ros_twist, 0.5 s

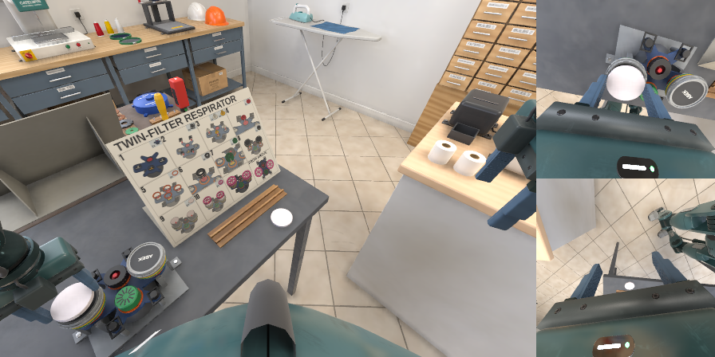R 334 -328 316, 0 1 -100, -91 41 1, 88. L 254 353 129, -1 0 -100, 72 -70 -1, 63. Base. Head 0 45. Camera 111 0 571, 71 0 -70, 0 -100 0

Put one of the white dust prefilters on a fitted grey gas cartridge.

right_twist: {linear: {x: 0.000, y: 0.000, z: 0.000}, angular: {x: 0.00, y: 0.00, z: 0.00}}
right_gripper: {position: 0.088}
left_twist: {linear: {x: 0.002, y: 0.000, z: -0.024}, angular: {x: 0.00, y: 0.00, z: 0.00}}
left_gripper: {position: 0.060}
cmd_vel: {linear: {x: 0.000, y: 0.000}, angular: {z: 0.000}}
head: {pan: 0.00, tilt: 0.00}
